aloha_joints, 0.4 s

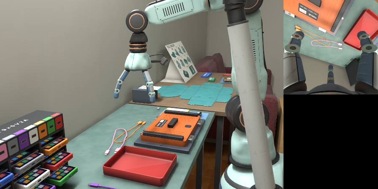R joints -24 -14 107 -6 74 -65, 323 122 190, 0 0 -100, 0 100 0, 142, tips 0 -82 147, 71 41 147, -71 41 147. Torso joints 82. Base. Camera -108 956 445, 43 -86 -26, -90 -44 -3
[-0.423, -0.236, 1.874, -0.096, 1.297, -1.131, 1.00, 0.000, -0.082, 0.147, 0.071, 0.041, 0.147, -0.071, 0.041, 0.147, 0.082, 0.000, 0.000, 0.000]

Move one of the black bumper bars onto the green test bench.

[-0.422, -0.251, 1.885, -0.096, 1.296, -1.132, 1.00, 0.000, -0.082, 0.147, 0.071, 0.041, 0.147, -0.071, 0.041, 0.147, 0.082, -0.012, -0.005, 0.012]
